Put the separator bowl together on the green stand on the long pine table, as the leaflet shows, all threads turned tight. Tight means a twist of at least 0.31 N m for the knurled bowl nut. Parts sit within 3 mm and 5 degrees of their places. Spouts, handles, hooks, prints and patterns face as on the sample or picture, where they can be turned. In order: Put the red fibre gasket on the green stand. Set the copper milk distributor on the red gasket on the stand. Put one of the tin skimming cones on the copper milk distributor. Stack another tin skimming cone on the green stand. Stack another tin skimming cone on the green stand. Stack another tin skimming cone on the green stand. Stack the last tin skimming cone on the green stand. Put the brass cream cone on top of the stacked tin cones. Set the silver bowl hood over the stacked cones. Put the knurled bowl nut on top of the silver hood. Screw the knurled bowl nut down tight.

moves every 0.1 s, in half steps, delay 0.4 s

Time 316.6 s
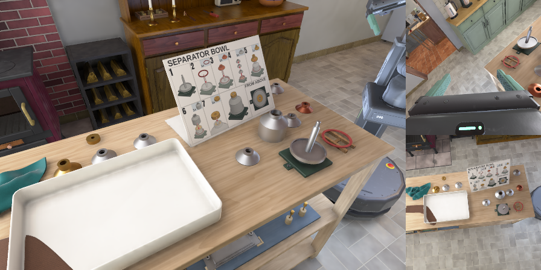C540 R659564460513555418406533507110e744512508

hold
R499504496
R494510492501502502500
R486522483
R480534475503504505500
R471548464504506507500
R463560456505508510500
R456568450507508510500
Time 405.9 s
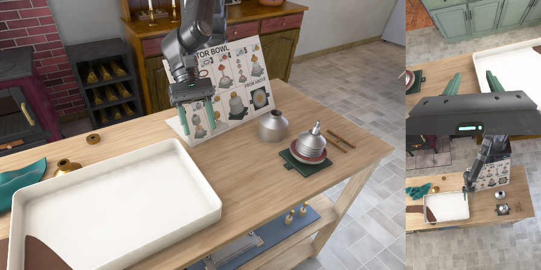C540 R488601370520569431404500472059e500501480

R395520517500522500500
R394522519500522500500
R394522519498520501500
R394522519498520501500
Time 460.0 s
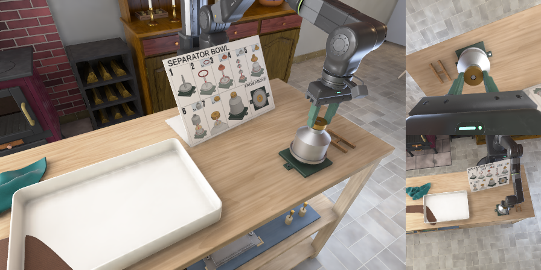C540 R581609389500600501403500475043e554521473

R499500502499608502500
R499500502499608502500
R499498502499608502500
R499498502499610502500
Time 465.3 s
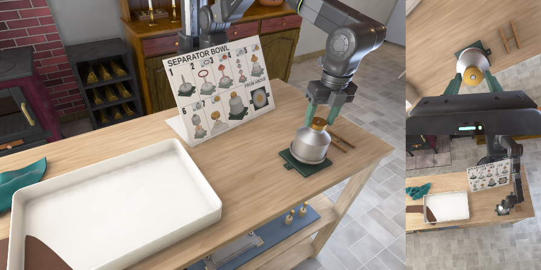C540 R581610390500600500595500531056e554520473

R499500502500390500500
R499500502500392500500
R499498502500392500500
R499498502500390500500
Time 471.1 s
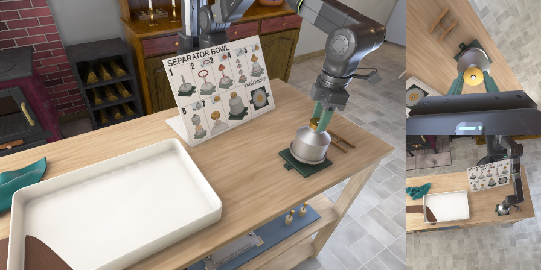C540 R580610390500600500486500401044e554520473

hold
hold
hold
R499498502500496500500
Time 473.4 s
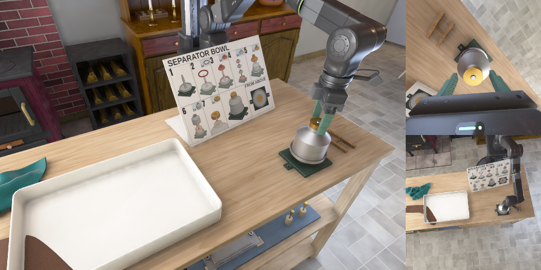C540 R581610390499600500481500402074e554521473

R496464505500502500500
R495454511
R492448521
R486446533
R480446542
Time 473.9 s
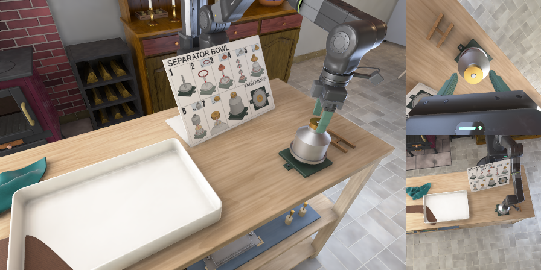C540 R580605390500600500477500403074e553518474

R479452544
R480462542
R485474531
R490482520
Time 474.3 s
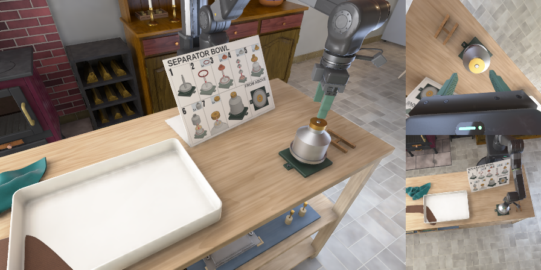C540 R578596395500600500477500403074e550509481

R495490511
hold
hold
R499498502
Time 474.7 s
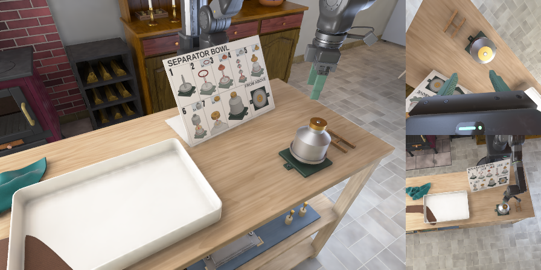C540 R574588402500600500477500403074e547502487

hold
hold
hold
hold
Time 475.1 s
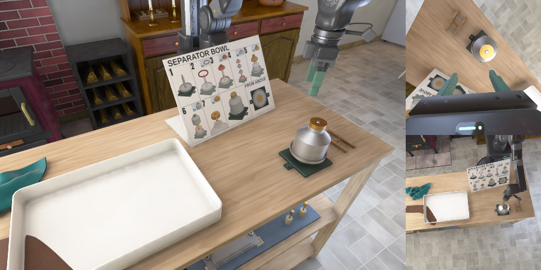C540 R574588403499600500477500403074e547501488

hold
hold
hold
hold
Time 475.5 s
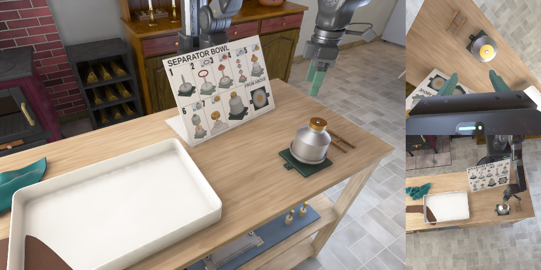C540 R574588403499600500477500403074e547501488

hold
hold
hold
hold
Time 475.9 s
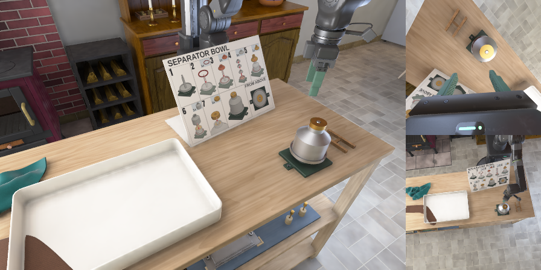C540 R574588403499600500477500403074e547501488

done
